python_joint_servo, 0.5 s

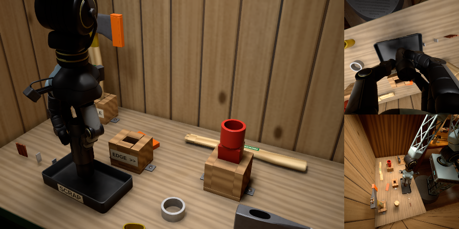R joints -16 22 13 135 -1 22 -61, 454 231 148, -1 8 -100, 1 100 8, 42, tips 0 -26 174, 30 14 174, 0 39 178, -30 21 176. Torso joints 481. Camera 174 -350 548, 60 63 -49, 72 -69 0
arm.servo_j([-0.285, 0.383, 0.220, 2.355, -0.011, 0.378, -1.061])
arm.gripper.move(0.042)
arm.move_thumb(0.000, -0.026, 0.174)
arm.move_index(0.030, 0.014, 0.174)
arm.move_middle(0.000, 0.039, 0.178)
arm.move_ring(-0.030, 0.021, 0.176)
torso.move(0.481)

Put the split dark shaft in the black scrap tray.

arm.servo_j([-0.299, 0.448, 0.205, 2.363, -0.029, 0.301, -1.051])
arm.gripper.move(0.027)
arm.move_thumb(0.000, 0.008, 0.158)
arm.move_index(0.030, 0.011, 0.173)
arm.move_middle(0.000, 0.003, 0.166)
arm.move_ring(-0.030, 0.005, 0.171)
